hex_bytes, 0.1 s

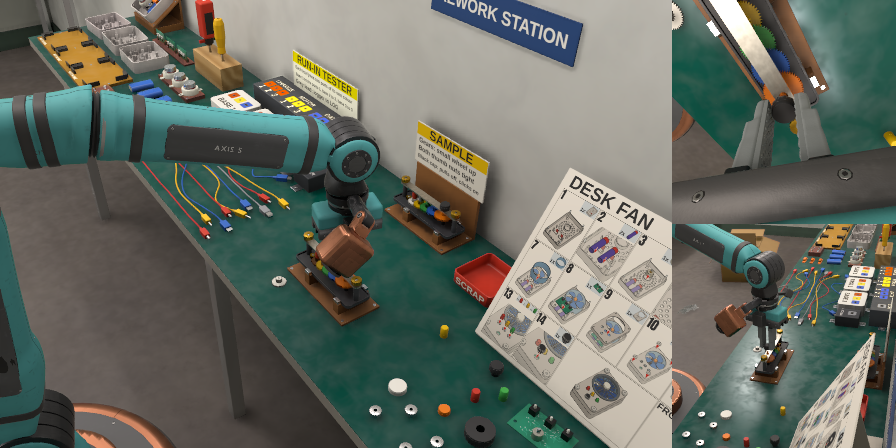R 18 737 882, 0 100 0, 95 0 31, 20. Camera 1639, 0 60 80, 100 0 0

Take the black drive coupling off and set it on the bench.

800800800800800800FEC
